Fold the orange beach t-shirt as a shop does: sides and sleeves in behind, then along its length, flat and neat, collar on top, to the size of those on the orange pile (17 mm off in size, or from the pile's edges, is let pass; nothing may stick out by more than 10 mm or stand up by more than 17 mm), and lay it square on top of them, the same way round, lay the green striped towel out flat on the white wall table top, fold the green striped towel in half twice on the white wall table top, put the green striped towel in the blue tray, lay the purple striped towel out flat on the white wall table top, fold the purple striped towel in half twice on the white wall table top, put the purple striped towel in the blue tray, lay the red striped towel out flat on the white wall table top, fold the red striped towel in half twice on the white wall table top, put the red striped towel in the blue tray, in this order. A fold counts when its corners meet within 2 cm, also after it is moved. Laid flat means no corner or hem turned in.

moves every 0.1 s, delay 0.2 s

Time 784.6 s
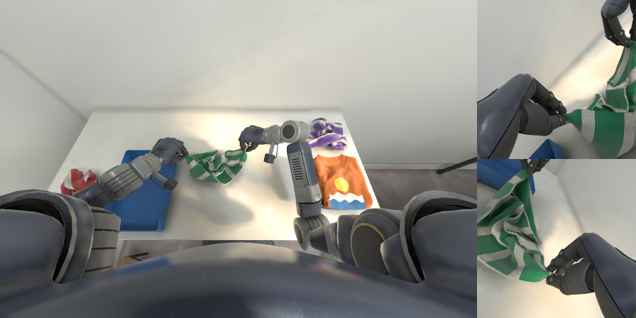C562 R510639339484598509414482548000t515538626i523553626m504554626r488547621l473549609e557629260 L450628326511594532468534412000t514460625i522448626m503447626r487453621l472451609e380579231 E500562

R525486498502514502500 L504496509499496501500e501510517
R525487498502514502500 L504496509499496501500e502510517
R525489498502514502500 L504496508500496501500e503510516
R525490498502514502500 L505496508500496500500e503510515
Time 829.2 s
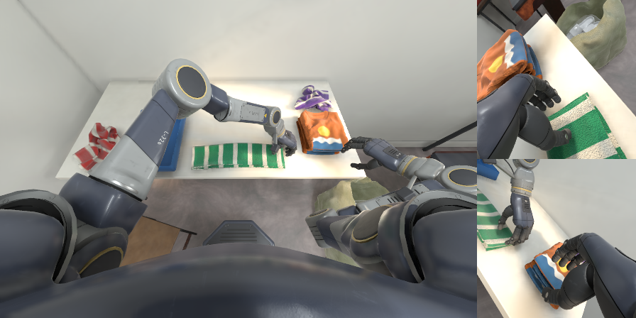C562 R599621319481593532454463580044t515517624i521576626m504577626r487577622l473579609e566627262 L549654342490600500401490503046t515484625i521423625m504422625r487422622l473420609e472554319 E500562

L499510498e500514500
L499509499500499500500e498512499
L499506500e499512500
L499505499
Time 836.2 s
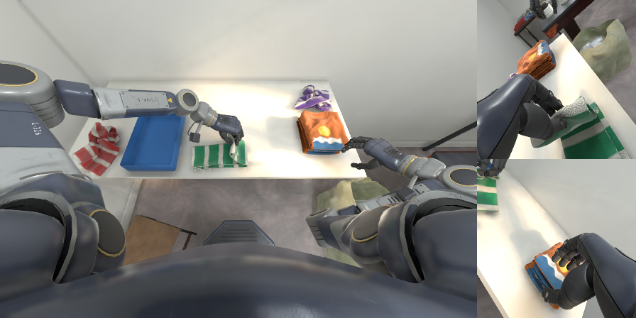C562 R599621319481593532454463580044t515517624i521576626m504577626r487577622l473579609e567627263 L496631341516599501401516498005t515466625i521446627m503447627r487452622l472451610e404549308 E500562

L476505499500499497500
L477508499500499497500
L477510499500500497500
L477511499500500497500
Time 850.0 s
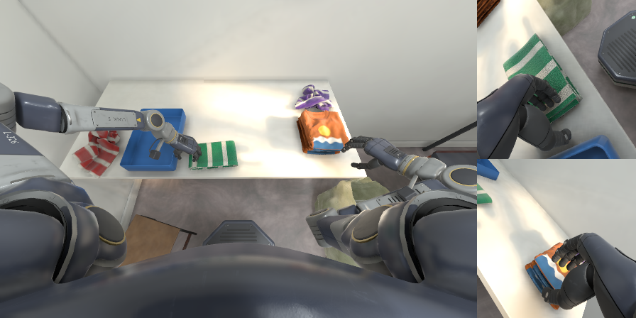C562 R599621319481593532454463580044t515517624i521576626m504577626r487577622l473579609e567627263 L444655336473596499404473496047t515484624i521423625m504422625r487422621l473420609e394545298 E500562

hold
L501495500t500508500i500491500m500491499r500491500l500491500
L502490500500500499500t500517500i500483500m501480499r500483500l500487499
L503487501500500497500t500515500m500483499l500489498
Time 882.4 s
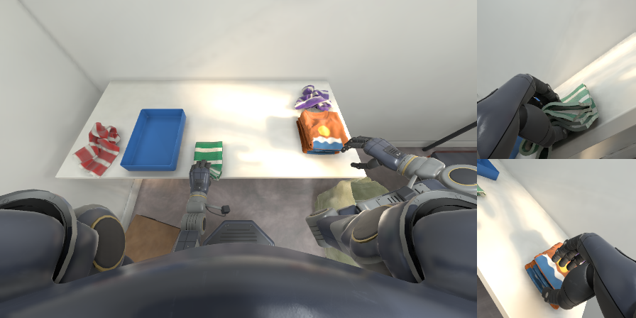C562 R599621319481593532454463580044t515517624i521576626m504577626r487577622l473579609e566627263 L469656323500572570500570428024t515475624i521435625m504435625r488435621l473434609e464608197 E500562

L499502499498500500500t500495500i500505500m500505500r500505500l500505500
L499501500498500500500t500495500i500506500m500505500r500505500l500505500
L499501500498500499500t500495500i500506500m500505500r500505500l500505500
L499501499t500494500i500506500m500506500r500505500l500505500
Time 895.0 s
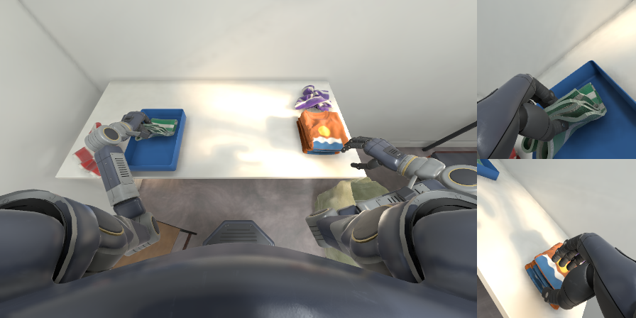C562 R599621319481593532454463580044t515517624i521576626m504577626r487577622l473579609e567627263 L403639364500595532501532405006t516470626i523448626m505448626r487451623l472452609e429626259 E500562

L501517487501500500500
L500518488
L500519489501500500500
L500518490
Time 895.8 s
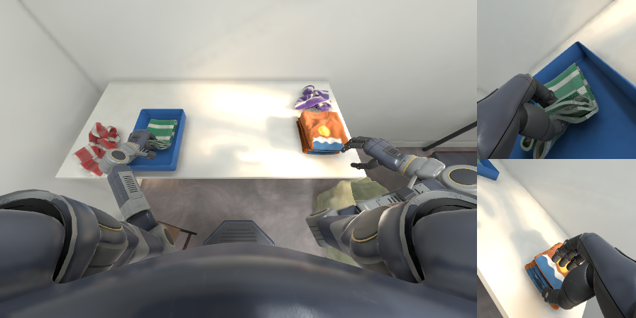C562 R599621319481593532454463580044t515517624i521576626m504577626r487577622l473579609e566627263 L402655355500594535501535406006t516469626i523448626m505448626r487451623l472452609e441629250 E500562

hold
L500500499
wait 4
L499500500
hold
hold
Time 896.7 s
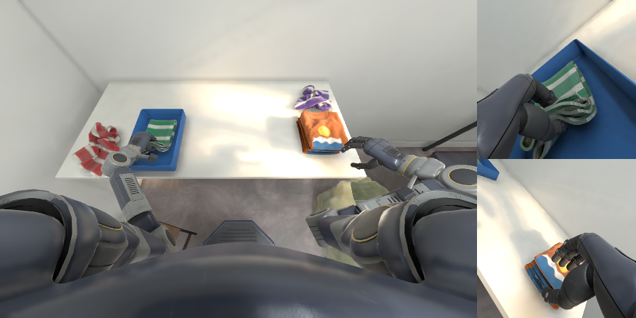C562 R599621319481593532454463580044t515517624i521576626m504577626r487577622l473579609e566627263 L403656355500594535501535406006t516469626i523448626m505448626r487451623l472452609e442629249 E500562

L500500499
hold
Lt501476492i497510496m500505497r500499499l500497501
Lt500491496i498496499m499493499r500492500l498487502
L500500498499500500500t499507498i500479501m500485499r500477500l499475501
L500500497t500514499i499479500m500482500r500476500l501475499
L500499497499500500500t500516500i499481499m500484500r501484499l502485498
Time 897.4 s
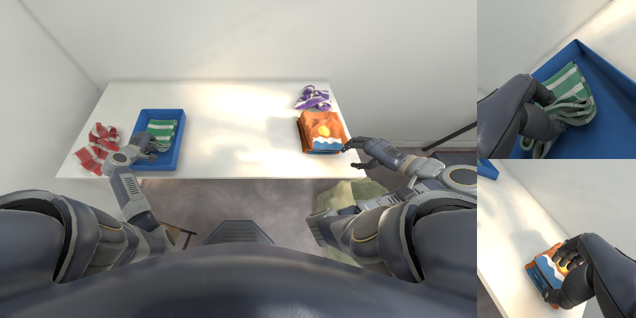C562 R599621319481593532454463580044t515517624i521576626m504577626r487577622l473579609e566627263 L402656355500594535501535406008t515469625i522446626m504446625r487448622l471447610e442629249 E500562

L499499496498500500500t500509500i499492498m500489500r501492499l502493498
L499499496498500500500t500502500i500498499m500495500
L500499496498500500500r500499500
L500500495497500500500
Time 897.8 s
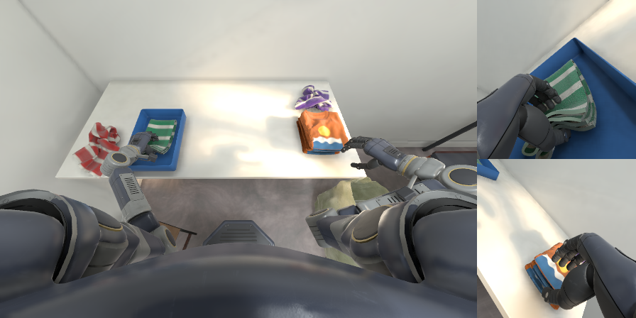C562 R599621319481593532454463580044t515517624i521576626m504577626r487577622l473579609e566627263 L403657354500594533500533406044t515483624i521423625m504425625r488424622l472423609e442629249 E500562

L500500494497500500500
L500499494497500500500
L499499494497500500500
L499499494496500500500
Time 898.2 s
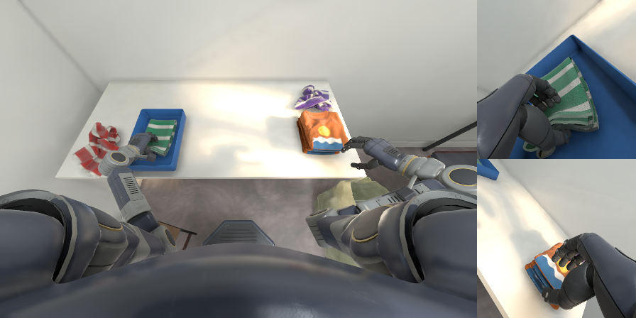C562 R599621319481593532454463580044t515517624i521576626m504577626r487577622l473579609e567627263 L403657352500596529500529404044t515483624i521424625m504423625r488423622l473421609e442629249 E500562

L500499494496500500500
L501499495496500500500
L500499495496500500500
L500500495497500500500
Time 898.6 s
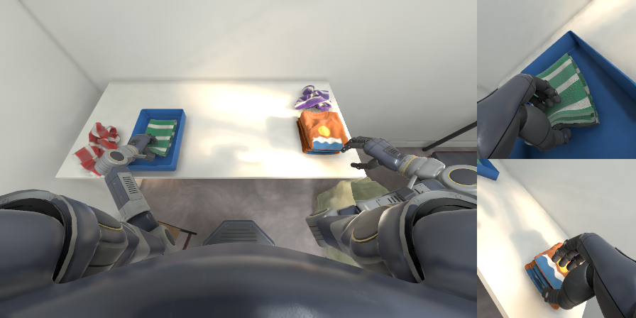C562 R599621319481593532454463580044t515517624i521576626m504577626r487577622l473579609e567627263 L402657349500597524501524403044t515483624i521424625m504423625r488423622l473421609e442629249 E500562

L500500496497500500500
hold
hold
hold
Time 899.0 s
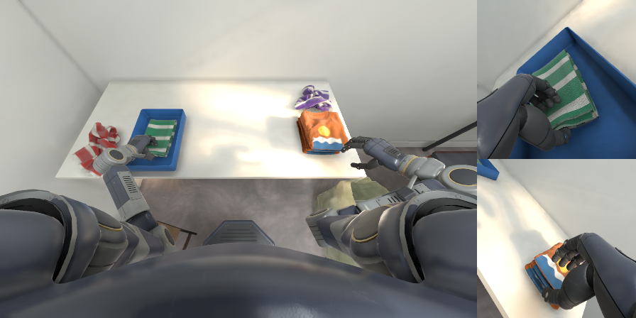C562 R599621319481593532454463580044t515517624i521576626m504577626r487577622l473579609e566627263 L402657347499598519501519402044t515483624i521424625m504423625r488423622l473421609e441629250 E500562

hold
L500498496497501500500
L500497492494501500500
L500493491493500500500
L500489491494500500500
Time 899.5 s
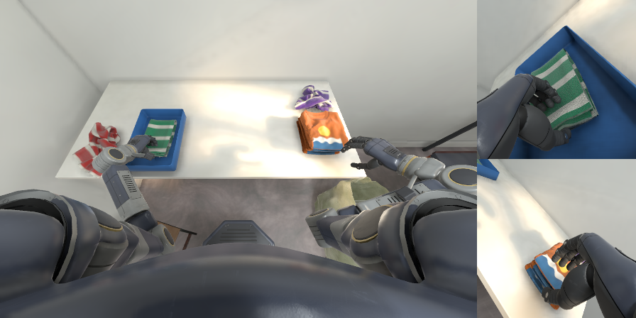C562 R599621319481593532454463580044t515517624i521576626m504577626r487577622l473579609e566627263 L403656347500599516500516401044t515483624i521424625m504423625r488423622l473421609e440629250 E500562

L502481493496500500500
L504473496e488498504
L506471498
L508473499
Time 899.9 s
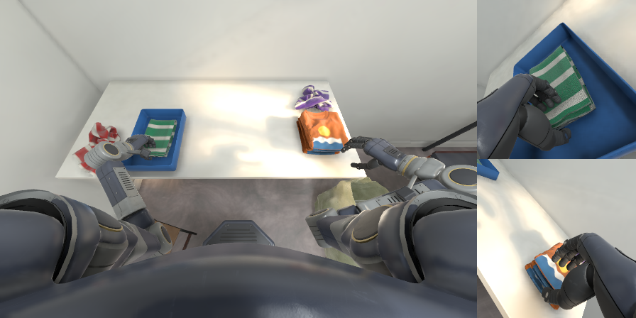C562 R599621319481593532454463580044t515517624i521576626m504577626r487577622l473579609e567627263 L403652343500600508500508400044t515483624i521424625m504423625r488423622l473421609e438629252 E500562

L512475502501502499500
L515476503502504499500
L518478504503504500500
L520480505504504500500
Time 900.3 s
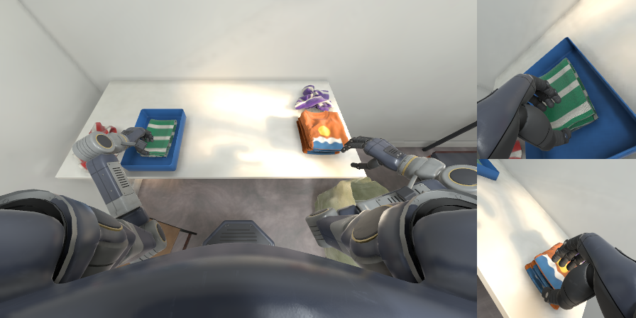C562 R599621319481593532454463580044t515517624i521576626m504577626r487577622l473579609e567627263 L407640343500600508499508400044t515483624i521424625m504423625r488423622l473421609e434628253 E500562

L521482505504504500500
L521484504503504500500
L522486504503504499500
L523488505503504499500
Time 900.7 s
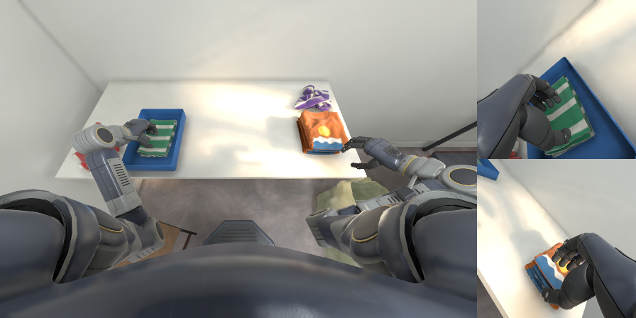C562 R599621319481593532454463580044t515517624i521576626m504577626r487577622l473579609e567627263 L415631346500599513493513401044t515483624i521424625m504423625r488423622l473421609e433628255 E500562

L524489505502503499500
L524490505502503500500
L523491505503503500500
L522493504503503499500
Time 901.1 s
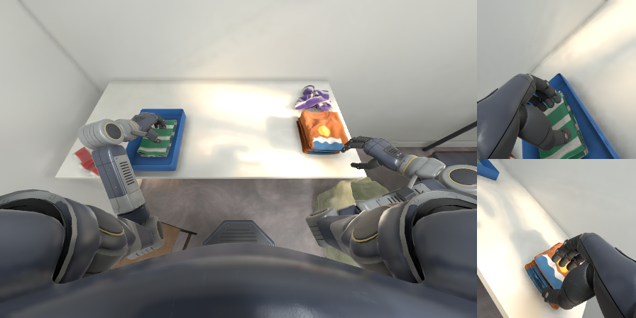C562 R599621319481593532454463580044t515517624i521576626m504577626r487577622l473579609e567627263 L425625348502599517488517402044t515483624i521424625m504423625r488423622l473421609e433627257 E500562

L518496503
L512498502501501500500
L506498501
hold
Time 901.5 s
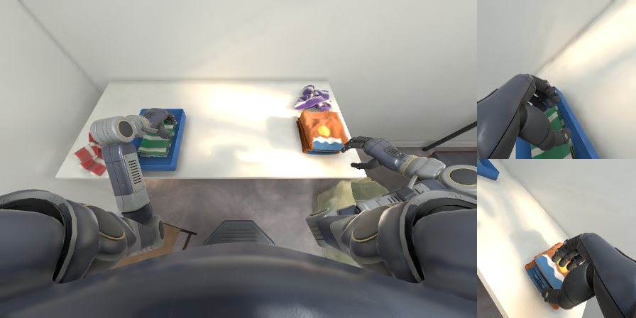C562 R599621319481593532454463580044t515517624i521576626m504577626r487577622l473579609e566627263 L435623351503598520484520403044t515483624i521424625m504423625r488423622l473421609e433627258 E500562

hold
hold
hold
L495502498498499500500t500496500i500503500m500504500r500504500l500506500
L489504496496498500500t500488500i500511500m500512500r500512500l500513500
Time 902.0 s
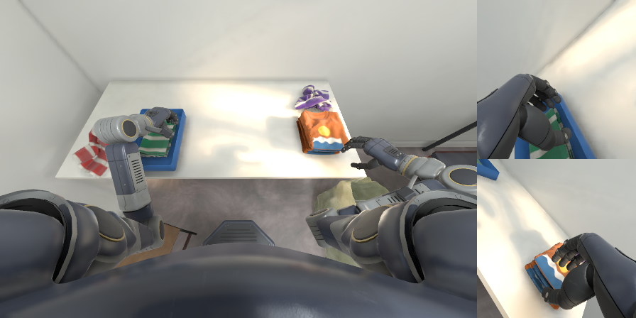C562 R599621319481593532454463580044t515517624i521576626m504577626r487577622l473579609e567627263 L437622351503598520483521404044t515483624i521424625m504423625r488423622l473421609e433627258 E500562

L484506495495497501500t500488500i500511500m500512500r500512500l500513500
L480509495493497501500t500490500i500510500m500507500r500506500l500505500
L478513495491496501500t500496499i500502500m500501500r500504500l500503500
L478515494491496501500t500499500i500502500m500503500
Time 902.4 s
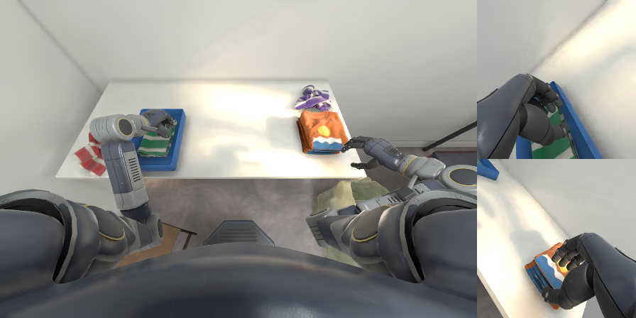C562 R599621319481593532454463580044t515517624i521576626m504577626r487577622l473579609e566627263 L431624350502599514487514402022t515472624i521434625m504435625r488435622l473434609e432627259 E500562

L479517494491496501500t500497499i500502499m500502499
L480518495491495501500t501490498i499506499m500503499e491497502
L482519496490496501500t500499500i499500500m500501500
L484521496490496501500t500495499i500502500m500502500
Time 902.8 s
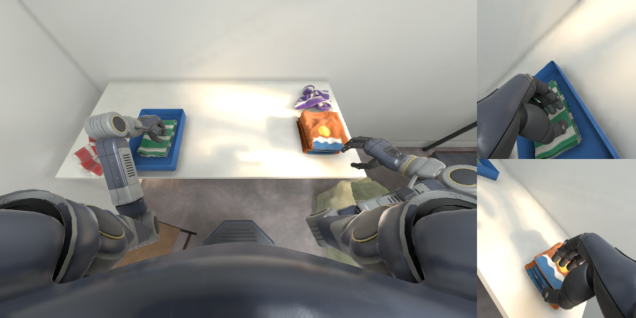C562 R599621319481593532454463580044t515517624i521576626m504577626r487577622l473579609e567627263 L422632347500600500493500400015t515468624i521438625m504438625r488437622l473436609e429626260 E500562

L486523497490497501500t499502500i500499500m500499500
L487525498490497500500t499504501i501499500m500500501
L490526497493498500500i500499501
L494526496496498500500
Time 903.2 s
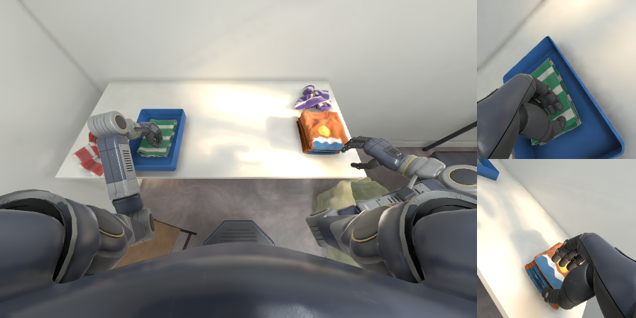C562 R599621319481593532454463580044t515517624i521576626m504577626r487577622l473579609e567627263 L415642346500599485498485401010t515464623i521439624m504438625r488438622l473436609e426625262 E500562

L498525495
L500522495
L500516495
L500511496
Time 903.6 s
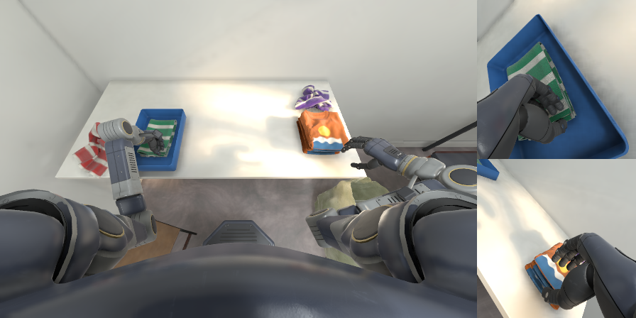C562 R599621319481593532454463580044t515517624i521576626m504577626r487577622l473579609e567627263 L413653344501598479500479402014t515468624i521439626m504438626r488438622l473436609e428625261 E500562

L500506497
Lm500500499
hold
Li501499500m500499500
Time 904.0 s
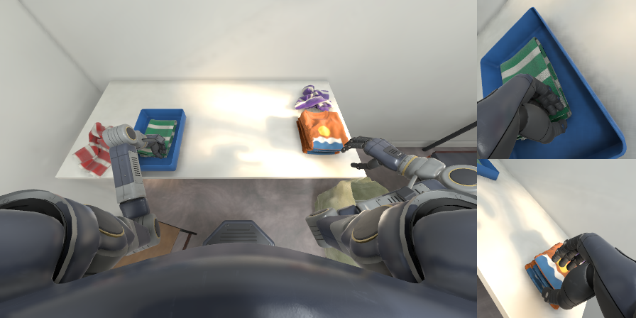C562 R599621319481593532454463580044t515517624i521576626m504577626r487577622l473579609e566627263 L413657343500598479500479402014t515468624i521439625m504439625r488438622l473436609e430627258 E500562

hold
L500497499
L500494498501500500500i500499500
L500489498502500500500
L500486498503500500500
L499482498505500500500
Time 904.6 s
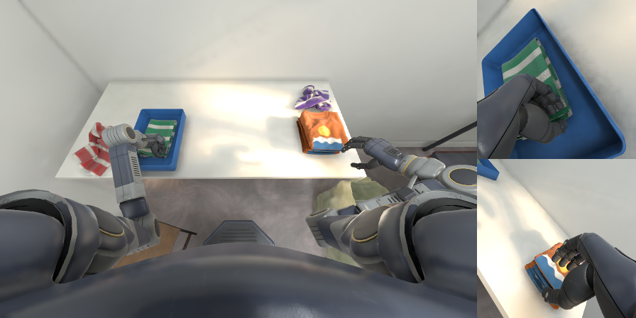C562 R599621319481593532454463580044t515517624i521576626m504577626r487577622l473579609e567627263 L413656343500598480500480402015t515468624i521438625m504438625r488438622l473436609e430627258 E500562

L500482496507500500500i500501500
L500483494509500500500
L500485492509500500500
L499488493508500500500
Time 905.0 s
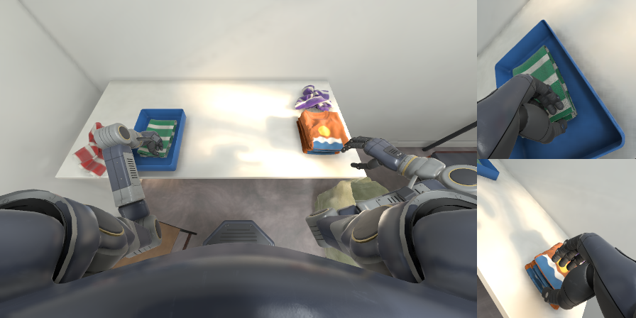C562 R599621319481593532454463580044t515517624i521576626m504577626r487577622l473579609e567627263 L413649342500599487501487401015t515468624i521438625m504438625r488438622l473436609e432627256 E500562

L500491495506500500500
L500495497503500500500
hold
hold
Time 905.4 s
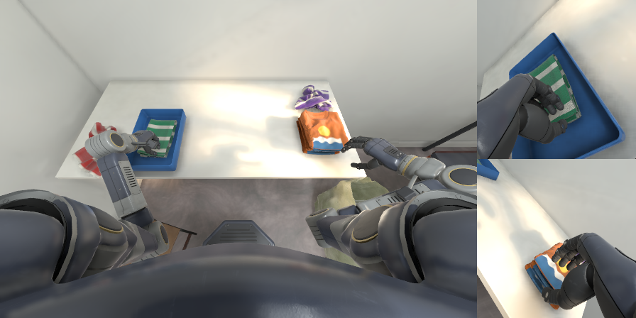C562 R599621319481593532454463580044t515517624i521576626m504577626r487577622l473579609e566627263 L413644340500600499501499400015t515468624i521439625m504438625r488438622l473436609e437629252 E500562

R497499497500501500500t500504500i500496500m500496500r500496500l500496500 L502492499502501500500t500505500i500495500m500496500r500495500l500495500
R495498493500503500500t500505499i500497499m500498499 L504483500503502500500t500510500i500490500m500491500r500490500l500490500
R492497490500504499500t500503500i500497500m500497500l499498500 L508476500504503500500
R489497489499505499500t500505500i500497500m500499500l499499500 L512471500506505499500
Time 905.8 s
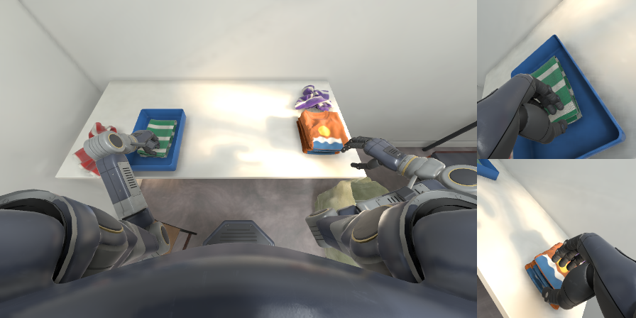C562 R598621318481593532454463581043t515518624i521575626m504576626r487576622l473578609e566627262 L413642340500600501500501400017t515469624i521437625m504437625r488436622l473435609e437629252 E500562

R488497489499505500500t500500501i500499500m500499500 L516474501507507499500
R488497490499505500500t500499500m500499500 L520481502507509499500
R488497491499505500500 L527487502506511499500
R488497492500504500500 L532491503506513499500
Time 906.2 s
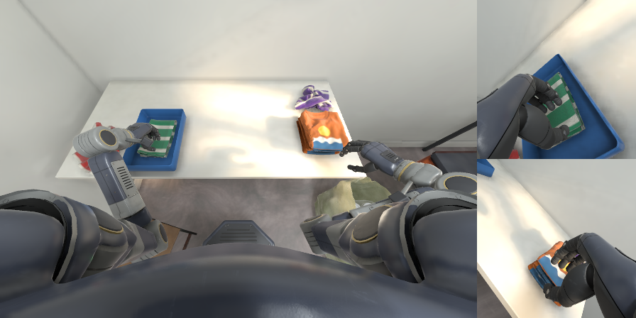C562 R594620314484593532460464584034t515523624i521571625m504573625r488573622l472575609e561629258 L418631341501600509493509401034t515478624i521429625m504429625r488428622l473426609e436628253 E500562

R489497494500503500500 L537493504506516499500
R489496495499503500500 L540494504505517498500
R489497495499504500500 L542495504504518498500e497499501
R490497494500504500500 L542496504504518498500e495499502
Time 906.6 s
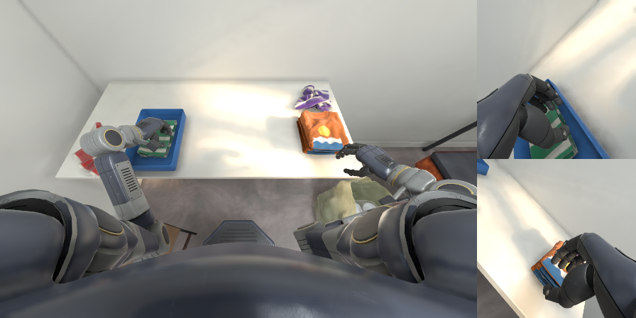C562 R589619311487594533465465587036t515521624i521572625m504572625r488573622l472575609e556629253 L432627343505598518473518405034t515478624i521429625m504429625r488428622l473426609e437629253 E500562

R491497494500503500500 L541498504504516497500e497500503
R491498494500503500500 L541498504504515497500
R491498495500503500500 L540499505504514497500
R492498495500503500500 L538500505504514497500
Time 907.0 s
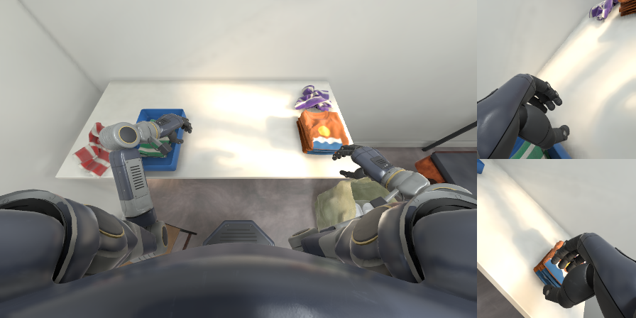C562 R585617309489594532470466589036t515521624i521572625m504572625r488573622l472575609e552630249 L451625346513597521451525417034t515478624i521429625m504429625r488428622l473426609e436628254 E500562

R493498495500502500500 L537500505504513497500
R492499494500502500500 L538500505503512497500
R492499494500503500500 L538500506503512497500
R493498495501503500500 L537501506503512497500
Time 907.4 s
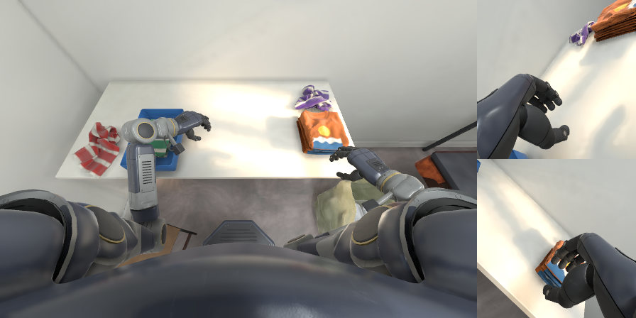C562 R582617308491594533473466590036t515521624i521572625m504572625r487573622l472575609e547629245 L468625348521595523435531430034t515478624i521429625m504429625r488428622l473426609e435628257 E500562

R494498495501502500500 L537502506502512497500
R494499495500502500500 L537503505502511497500
R495499495500502500500 L535503505502509497500
R496500495500502500500 L531503505502508498500e496494517
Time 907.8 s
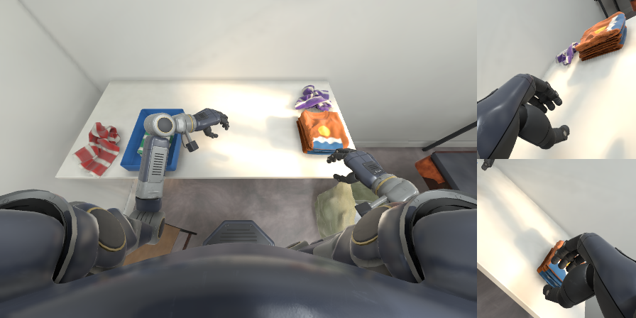C562 R578616306492594533477466591036t515521624i521572625m504572625r487573622l472575609e543628240 L485626351529593521425536444034t515478624i521429625m504429625r488428622l473426609e432626264 E500562

R497499496 L524502504502506498500
R497499497500501500500 L516501502501504498500
L508500500
L502500499500501500500
